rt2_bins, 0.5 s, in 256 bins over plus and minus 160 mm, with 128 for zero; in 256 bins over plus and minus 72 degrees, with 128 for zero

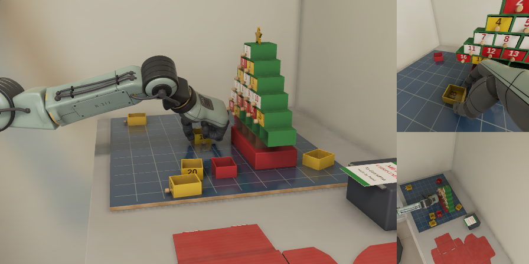R 697 28 33, 0 57 -82, 100 -1 0, 23, tips 20 27 149, 20 85 150, 8 52 86, -13 49 76. Base. Camera 461 -938 363, 22 93 -31, 97 -23 -1

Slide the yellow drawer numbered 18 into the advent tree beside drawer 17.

0 127 121 160 132 129 98 238 128 130 128 128 127 128 128 129 124 128 129 125 128 128 128
